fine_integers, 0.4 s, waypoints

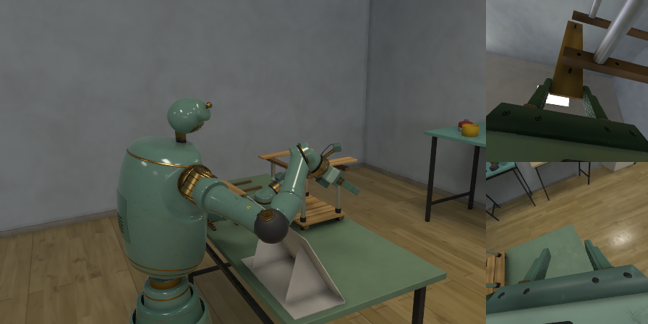R 552 -409 365, 78 -17 -60, -21 -98 1, 66. L 619 5 308, 87 2 50, -2 100 1, 57. Base. Camera -276 -1424 828, 39 88 -28, 91 -41 -4
55177,-40935,36493,27071,-2788,13567,6581,61929,499,30808,-63,10515,238,5734,0,0,0

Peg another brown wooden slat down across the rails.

55166,-40928,36491,27069,-2785,13567,6581,62078,679,30867,-120,10408,310,4691,2,-3,0
